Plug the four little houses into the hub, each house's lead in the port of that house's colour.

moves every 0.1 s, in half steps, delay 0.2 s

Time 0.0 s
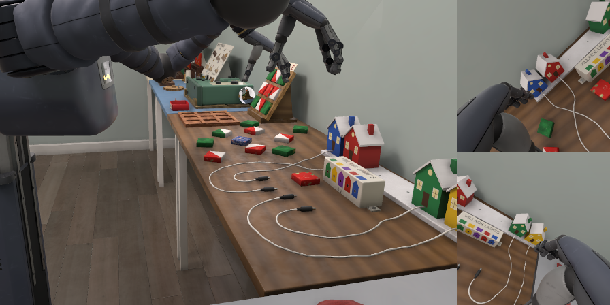C518 R534518450500600500600500508096t515488623i521606624m504606625r487607622l472604602e504488369 L527537553500600500400500492096t515512623i521394624m504394625r487393622l472396602e448535586

hold
B500500504
B500500515
B500500531
R498500504 L498500504 B500500546
B500500558
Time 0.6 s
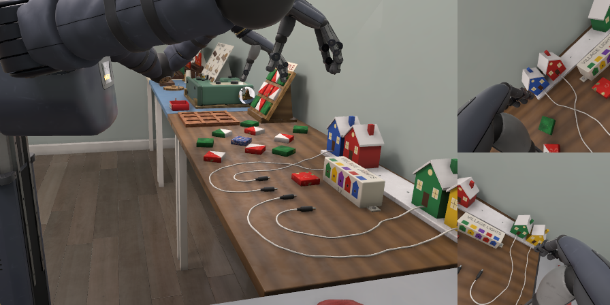C518 R534518455500600500599500512096t515488623i521606624m504606625r487607622l472604602e508488373 L523537557500600500401500488096t515512623i521394624m504394625r488393622l472396602e442535588

L496500504 B500500567
R500498502 B500500572
B500500574
B500500572
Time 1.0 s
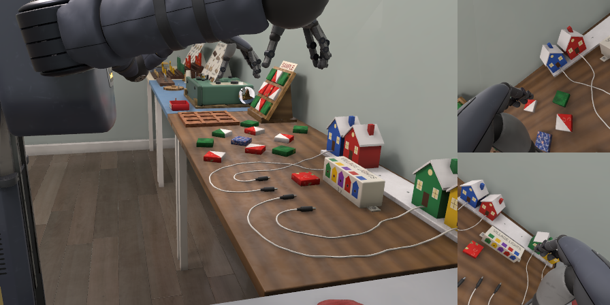C518 R532518480500600500595500531096t515488623i521606624m504606625r487607622l472604602e522488394 L502537578500600500405500469096t515512623i521394624m504394625r487393622l472396602e417535592

R498500500 B500500568
B500500560
R500500498 B500500548
B500500534
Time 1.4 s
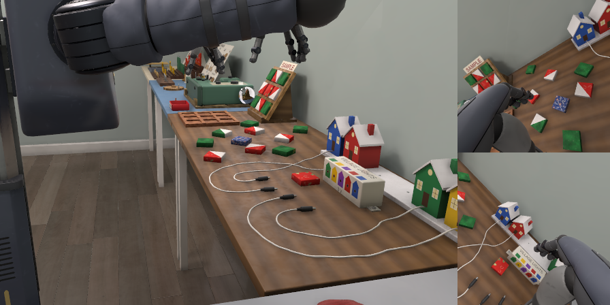C518 R525518504500600500587500549096t515488623i521606624m504606625r487607622l472604602e532488418 L475537594500600500413500451096t515512623i521394624m504394625r487393622l472396602e389535591

R502500496 B500500519
R504500496 L504500498
R504500496 L506500498
hold
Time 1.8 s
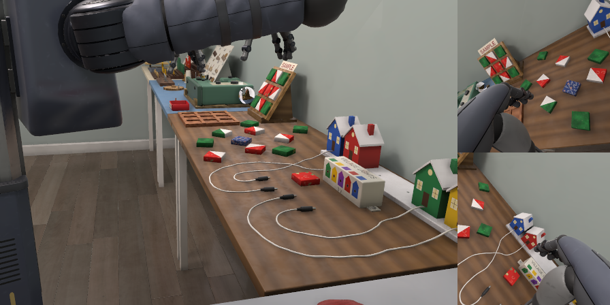C518 R521518512500600500583500555096t515488623i521606624m504606625r487607622l472604602e534488426 L466537598500600500417500445096t515512623i521394624m504394625r487393622l472396602e380535589

hold
hold
hold
Ri499500500m500495500r500499500
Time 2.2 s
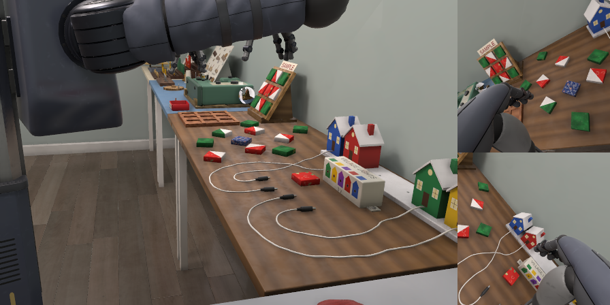C518 R522518511500600500584500555096t515488623i521606624m504606625r487607622l472604602e534488426 L467537598500600500416500445096t515512623i521394624m504394625r487393622l472396602e381535589

Ri497500500m500471496r500482501l500495503
Ri495500500m501447477r501452490l503467506
Rm502449460r502439461l507440489
Ri497500500m502471456r502458450l507444459
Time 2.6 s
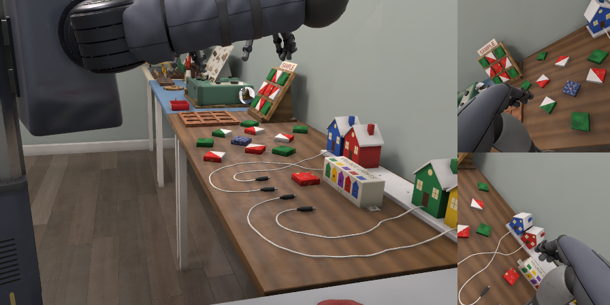C518 R522518511500600500584500555086t515488623i518605624m504573619r488582621l473593608e534488426 L467537598500600500416500445096t515512623i521394624m504394625r487393622l472396602e381535589

Rl502473455
Rm500499490r501498482l501496474
Rm500499497
Rt500503501i500493502r500500495l501500496
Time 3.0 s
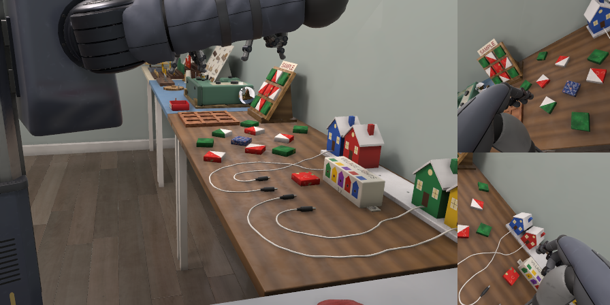C518 R522518511500600500584500555072t515488623i515605624m506544576r490540571l478539564e534488426 L467537598500600500416500445096t515512623i521394624m504394625r487393622l472396602e381535589

R500508500500506500500t500511501i500485501
R500516500500512500500t500511501i500485498
R498528498500518500500t500511500i500490494
R498538498500526498500t500509496i501488483e497498518
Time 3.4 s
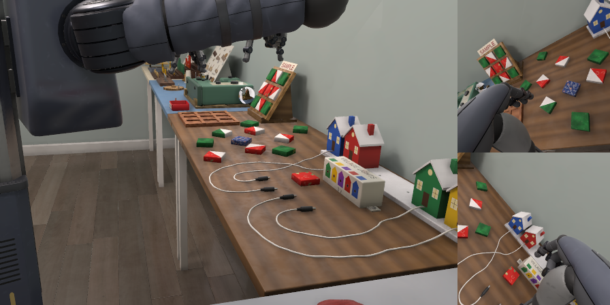C518 R522519511500600500586500551054t515497625i515590625m506543574r490540566l479539560e534488427 L467537598500600500416500445096t515512623i521394624m504394625r487393622l472396602e381535589

R498548500500532498500t500511489i501489485e496488520
R498552500500536500500t500512483i501490490e494484525
R498556500500538500500t501510486i501490497e490478529
R500556500500538500500t501511493i501495500e487472533
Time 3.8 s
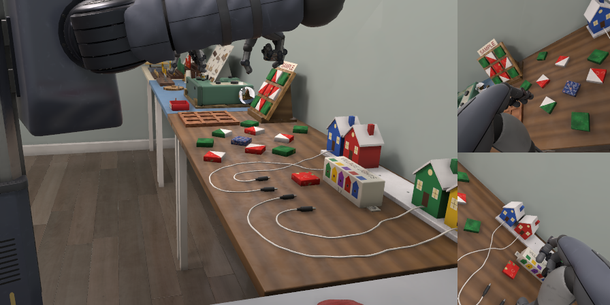C518 R521529511500600500595500531033t516512614i516576608m506543574r490540566l479539560e534487431 L467537598500600500416500445096t515512623i521394624m504394625r487393622l472396602e381535589

R500554500500538498500t501511498i501495500e485470537
R498554498500538498500t499501499i500497499l500500499e485480541
R496556498500538500500t500504498i501491497m500500498r500500498l500500498e486490543
R498556500500538500500t500500499i500499501m500501500r500500501l500500499e488500543
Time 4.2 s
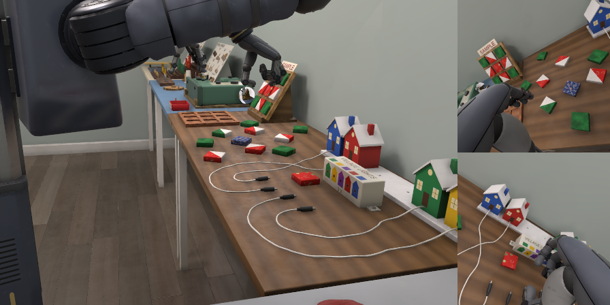C518 R521541511501600500600499504018t517523607i517568607m506543574r490540566l479539560e531482439 L467537598500600500416500445096t515512623i521394624m504394625r487393622l472396602e381535589

R498554500500538500500t501502500i500502501m500500501r500500501e484496545
R498556500500538498500t500502500i500499500m500500501r500500501e486502543
R498554500502538498500t501509498i502491496m500500497r500500497l500501498e489518541
R498556500500538500500t500501500i499501500m500500501r500501500l500500501
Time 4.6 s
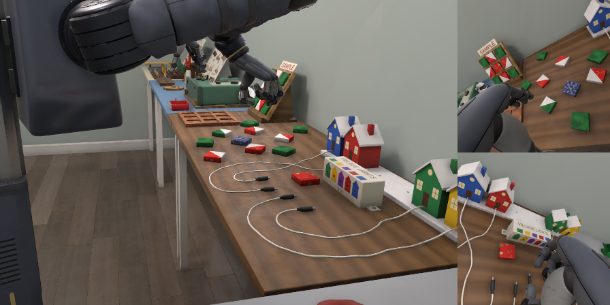C518 R521553511502600500597498476015t517525606i518566607m506544574r490540566l479539559e528481448 L467537598500600500416500445096t515512623i521394624m504394625r487393622l472396602e381535589

R500556498500538500500t500499501i499505502m500500501r500500501
R498556500500538500500
R498554500500538500500
R498554500500538498500
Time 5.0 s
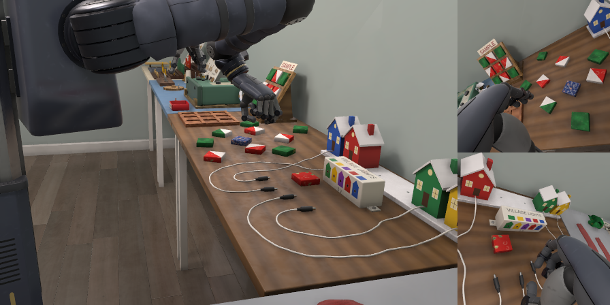C518 R521565511502600499586498449014t517527606i517567608m506543574r490540566l478539560e526490456 L467537598500600500416500445096t515512623i521394624m504394625r487393622l472396602e381535589

R498556500500538498500
R498556500500538500500
R498556500502538500500
R498556500502536498500
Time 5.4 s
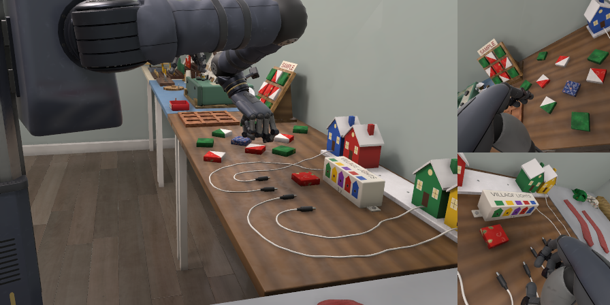C518 R520577511502600498569497427014t517526606i517568608m506543574r490540566l478539560e525500461 L467537598500600500416500445096t515512623i521394624m504394625r487393622l472396602e381535589

R498552500500534498500
R498548500500532500500
R498544500500528500500
R500540498500522500500
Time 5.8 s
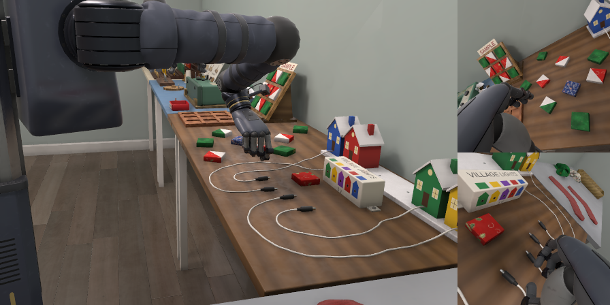C518 R520588511503600498548497412014t517526606i517568608m506543574r490540566l478539560e522509465 L467537598500600500416500445096t515512623i521394624m504394625r487393622l472396602e381535589

R500532498500516500500
R500524500502508500500
R500512500
R500504500
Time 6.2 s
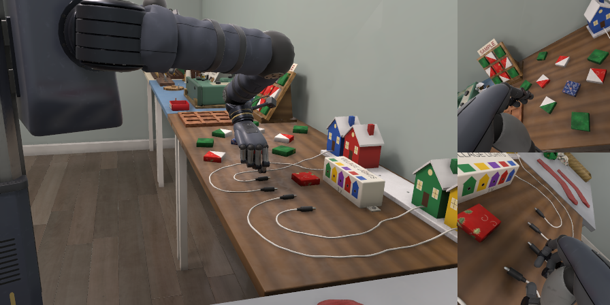C518 R520595511502600498536497407014t517526606i517568608m506543574r490540566l478539560e521515466 L467537598500600500416500445096t515512623i521394624m504394625r487393622l472396602e381535589

R500500500500500500500
hold
R500500500t500503500i500496500
R500508500t501505500i501495500
R502518498i501495500
R502524498t500503500i500495500
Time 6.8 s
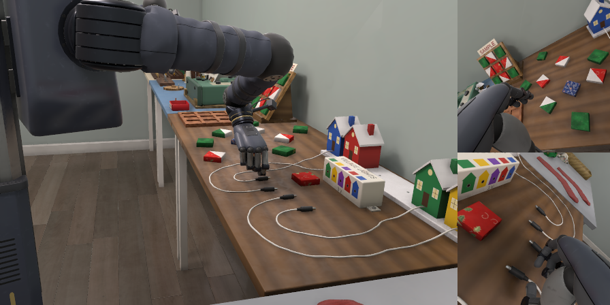C518 R520596511503600498536497407012t517528606i517566608m506543574r490540566l478539560e521516466 L467537598500600500416500445096t515512623i521394624m504394625r487393622l472396602e381535589

R500522498i500495500
R500518498t500501500i501495500
R500512500t500502500i501494500
R500506500t500503500i500495500
